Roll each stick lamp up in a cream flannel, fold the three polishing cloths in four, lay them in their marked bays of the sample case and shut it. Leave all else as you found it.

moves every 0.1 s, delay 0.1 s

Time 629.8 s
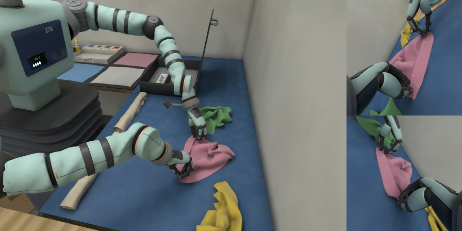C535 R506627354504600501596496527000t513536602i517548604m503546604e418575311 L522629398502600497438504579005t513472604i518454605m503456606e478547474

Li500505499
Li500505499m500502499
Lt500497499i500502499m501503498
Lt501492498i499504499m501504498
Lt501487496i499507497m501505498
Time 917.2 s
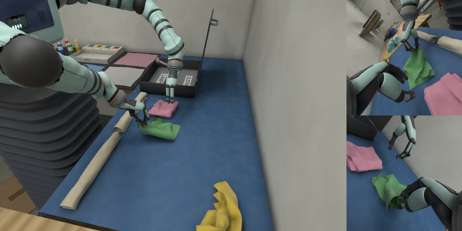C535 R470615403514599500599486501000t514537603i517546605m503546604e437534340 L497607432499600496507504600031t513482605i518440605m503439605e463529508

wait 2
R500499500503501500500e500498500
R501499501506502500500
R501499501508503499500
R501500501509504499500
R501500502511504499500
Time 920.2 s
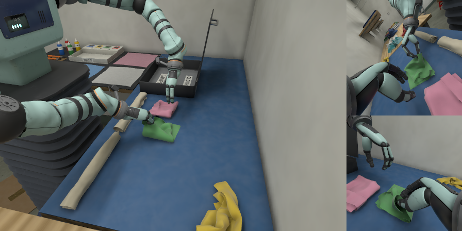C535 R475617409522582553595493471000t514537603i517546605m503546604e418556328 L497607432499600496507504600031t513482605i518440605m503439605e463529508

R498499503491499500500
R498499503489499500500
R498500503487498499500
R497500504487498499500
R497499504486498500500e510497515
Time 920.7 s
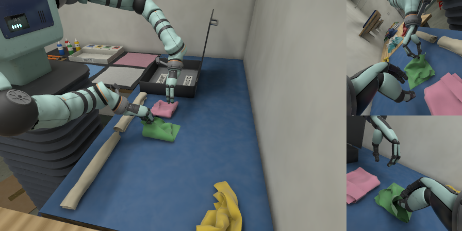C535 R474618410522591536596486476000t514537603i517546605m503546604e421556332 L497607432499600496507504600031t513482605i518440605m503439605e463529508

R497499504485498500500e510497516
R498500504485498499500e508500517
R498500504486499499500e506501517
R497500504486499499500e505501517
R497500503487498499500
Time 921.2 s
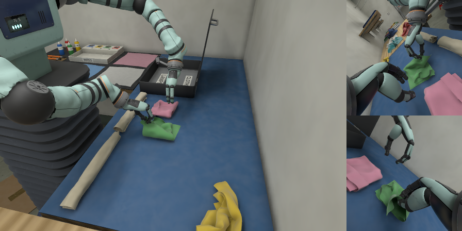C535 R473619412523597511596479484000t514537603i517547605m503546604e425556341 L497607432499600496507504600031t513482605i518440605m503439605e463529508

R497500503488498500500
R498500503489499500500
R498499503491499499500
R498499502493499499500
hold
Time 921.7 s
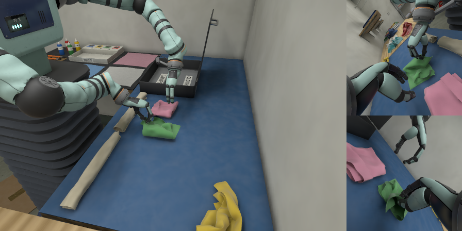C535 R473620413524597491597476491000t514537603i517547605m503546604e426557349 L497607432499600496507504600031t513482605i518440605m503439605e463529508

R499499500499500500500
hold
R499498499
R499498498
R498499495501499500500
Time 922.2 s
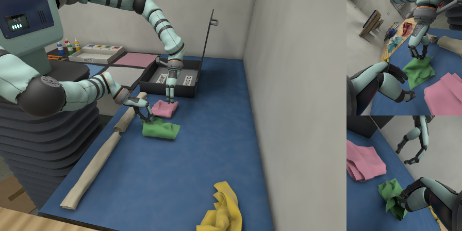C535 R473620413524597489597476492000t514537603i517547605m503546604e426557350 L497607432499600496507504600031t513482605i518440605m503439605e463529508

R496500492501497500500
R495501490501496500500
R495501487502496500500e502492485
R495501487502495500500
R495501487502494500500
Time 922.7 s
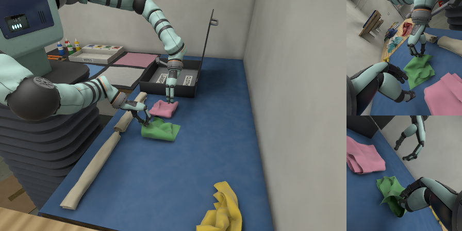C535 R471621408524597493597475497000t514537603i517547605m503546604e427555344 L497607432499600496507504600031t513482605i518440605m503439605e463529508

R494501486502494500500
R494501485502494501500
R495500485503494501500
R495500485503494500500e500487483
R495500487502494500500
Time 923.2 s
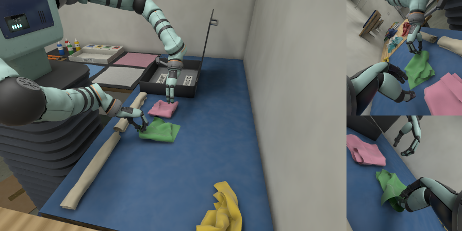C535 R469622400524597500597476508000t514537603i517547605m503546604e426551334 L497607432499600496507504600031t513482605i518440605m503439605e463529508

R496500489501495500500
R497500494501497500500
hold
hold
hold
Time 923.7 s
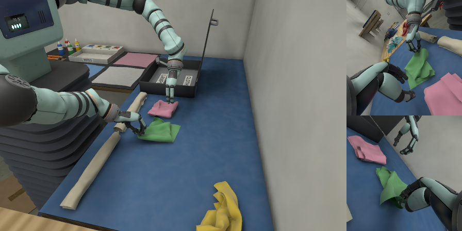C535 R468622397524597503596476513000t514537603i517547605m503546604e426547329 L497607432499600496507504600031t513482605i518440605m503439605e463529508

hold
R500499497500499500500
R500499493500497500500
R500500491500496500500
R501501491500495500500
R502501491500495500500
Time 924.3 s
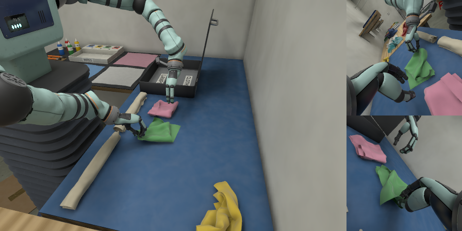C535 R468623394524597504595476518000t514537603i517547605m503546604e425545327 L497607432499600496507504600031t513482605i518440605m503439605e463529508

R501500491500495500500
R501501493500496500500
R501502493500496500500
R501503493500496500500
R501503494501497500500
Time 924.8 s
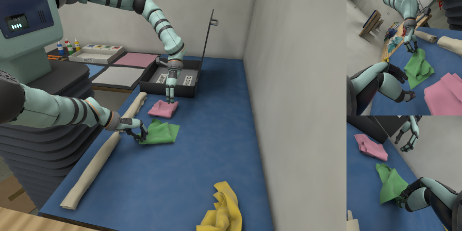C535 R469625390523597506593476526000t514537603i517547605m503546604e425542324 L497607432499600496507504600031t513482605i518440605m503439605e463529508

R501503495501498500500
R500502496500498500500e503497501
R500501498
hold
hold
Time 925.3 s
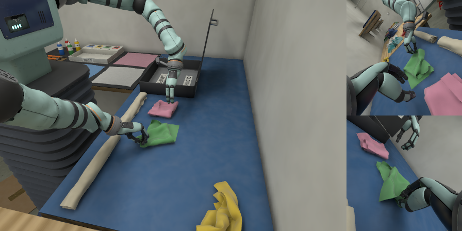C535 R470626388523597508593476529000t513537603i517547605m503546604e426541323 L497607432499600496507504600031t513482605i518440605m503439605e463529508

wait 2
R497498499
R496498498t500502499i500496499m501501500
R496499498t499493501i500504500m500506501
R495499498t499491502m500505502
R495498498t500485502i500510500m500509501
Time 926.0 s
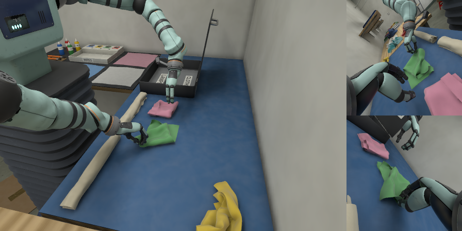C535 R469626388523597508593476529000t513535603i518547605m504547604e425541322 L497607432499600496507504600031t513482605i518440605m503439605e463529508

R495497499500499500500t500487501i500510500m500509500
R495492500500498500500i500508501
R495487501499497501500t500496500m500504500
R496483501499496502500
R497481500499495502500
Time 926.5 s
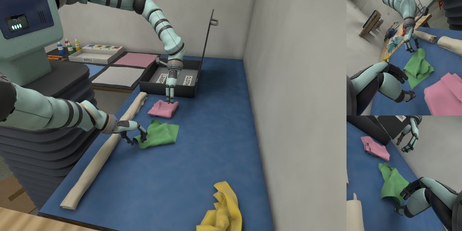C535 R467624388522597508592477532025t513520604i518559605m503558605e425539320 L497607432499600496507504600031t513482605i518440605m503439605e463529508

R498484502498493502500e509478501
R500488504497492501500
R502490507496491501500
R502491510496490501500
R503492513495490501500
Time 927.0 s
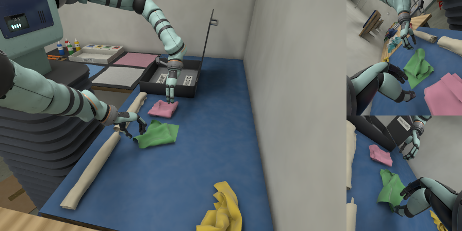C535 R467616390518598506587481545026t513520605i518559606m503558605e429529321 L497607432499600496507504600031t513482605i518440605m503439605e463529508

R503492515495489500500
R504492517495488500500e515482521
R504493517494488501500 Lt500499500m500501500
R504494517494487501500 L499499499
R504495517495488500500 L499500498501501500500
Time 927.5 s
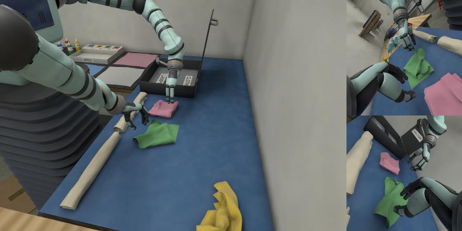C535 R469613398517599499575488565026t513520605i518559606m503558605e437520331 L497607432499600496507504600030t513482605i518440605m503439605e463529508

R503496516496488500500 L498501496501502501500
R503497514497489501500 L498501493501502502500t500499500
R503498513497489501500 L498502492501502502500i500501500
R503499512498489500500 L498504491501503502500i500499500
R503501512498489500500 L499505490501504502500i500501500m500501500
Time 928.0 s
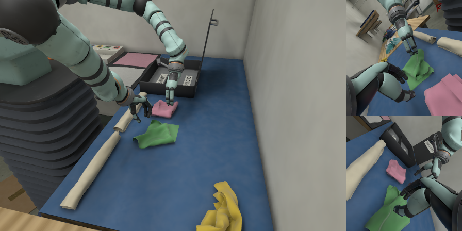C535 R471612406516599495559494581026t513520605i518559606m503558605e441514342 L496608430497600498510503599029t513481605i518440605m503440605e464530504

R504501513498489500500 L498504489501504502500t500499500i500499500
R504502513498489500500 L498505489502503502500i500502500
R504503512498489500500 L498505489502503503500m500501500
R504503511499489501500 L498505490502504503500
R504503511499489501500 L498504490501504502500t500499500i500501500m500501500
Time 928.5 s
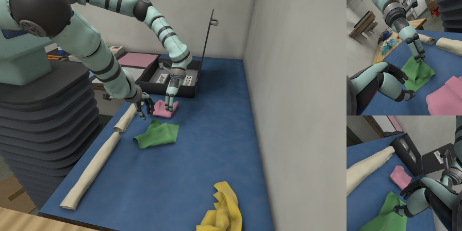C535 R474614414517598495540498592026t513520605i518559606m503558605e443513351 L496612424491600501517501598027t513480605i518441605m503441605e465534496

R503502510499491500500 L498503490501503502500i500501500
R503502509499492500500 L498503491501503502500i500499500
R502502508499493500500 L498503493501503501500i500501500
R501501506499494500500 L498502495
hold
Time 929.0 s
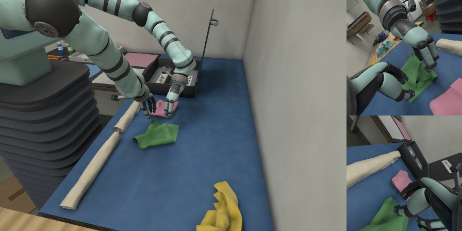C535 R477616419517599496524500597026t513520605i518559606m503558605e443516358 L496615420487599503524500597026t513480605i518441605m503442605e466538488

L499498499501500500500
R499498500
L498499499500500500500
R499498498 L498498499
R499496492501501500500 L498496500500499499500
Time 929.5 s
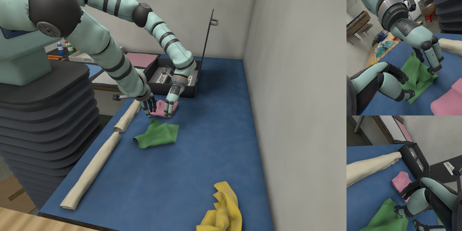C535 R477616420517599496521501598026t513520605i518559606m503558605e443516359 L496615419487599504524499597025t513480605i518443605m503442605e466538487

R498493484501502501500 L498495500500497499500
R498491478501503502500 L498494500500496498500
R498490474501504502500 L497492499499496498500
R498490472501504502500 L497492500499495497500
R498490471501504502500 L496494500500494497500i500499500e502491507
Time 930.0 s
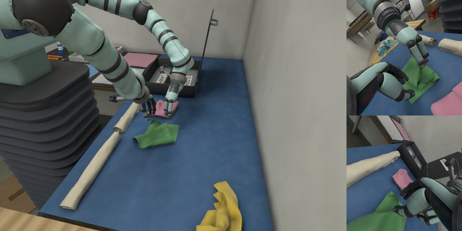C535 R477613411514599497525500597026t513520605i518559606m503558605e443513350 L495613419489599503519499598025t513480605i518443605m503442605e466536490

R498491471501505502500 L495494499500493498500e502490506
R500492471502505503500 L493495498499492498500t500501500i500498500m500498500e501491507
R501494471502505503500 L490495497499491497500
R502495471501506502500 L488495496499489497500t500502500i500498500m500498500
R503496471501507502500 L485496494500488497500
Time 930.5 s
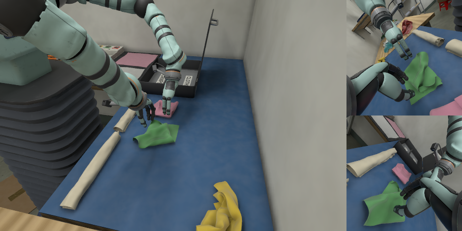C535 R477609395510600498534498594026t513520605i518559606m503558605e439509336 L493611418494600501504500600027t513480605i518441605m503441605e467530495

R504497470501508503500 L484497493500487497500t500502500i500498500m500498500
R505497470500508503500 L484497492499488497500e511460472
R506497473500507502500 L479497492499491500500e503490493
R506496474501507502500 L479496492499490501500t500502500i500498500m500499500
R506496473501508502500 L484497494499487498500i500499500
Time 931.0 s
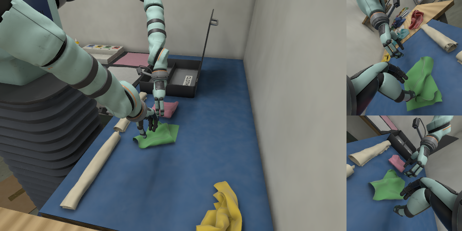C535 R480608379505600499547499588026t513520605i518559606m503558605e435508326 L484610414498600499483501599031t513482605i518439605m503438605e470517491

R506496474500508502500 L486498492499487498500t500502500i500499500m500499500
R506498475500508502500 L484501488500488499500i500499500
R505498477501507501500 L482503483500488499500m500499500
R504498481501505501500 L480505479499488499500t500501500
R502498487500503501500 L479507478499488499500t500501500i500499500m500499500
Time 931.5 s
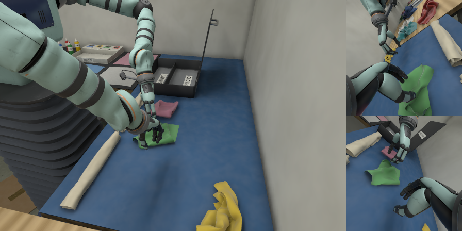C535 R483607365501600500559499580026t513520605i518559606m503558605e431507320 L476611408500600498461502592035t513484605i518437605m503437605e464537498

L480508479499489499500
R500498500 L482507482499490499500t500502500i500499500m500499500
L485505486499492499500
L489503490499495499500t500501500
hold
